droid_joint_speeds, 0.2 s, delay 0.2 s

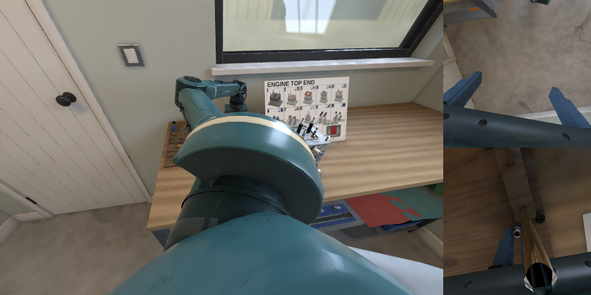R joints 93 51 103 65 -93 -72 135, 133 -782 28, 4 -12 -99, -95 -32 0, 12. L joints 114 18 -99 80 -67 93 -119, 488 53 224, 0 0 -100, 0 100 0, 110. Torso joints 367. Base. Head -77 40. Camera 48 -83 455, 17 -75 -64, -98 -22 0

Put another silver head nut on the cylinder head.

[0.21, -0.07, -0.41, 0.07, -0.01, -0.27, 0.00, 1.00, 0.00, 0.00, 0.00, 0.00, 0.00, 0.00, 0.00, 0.00, 0.000, 0.000, 0.000, 0.00, 0.00, 0.00]
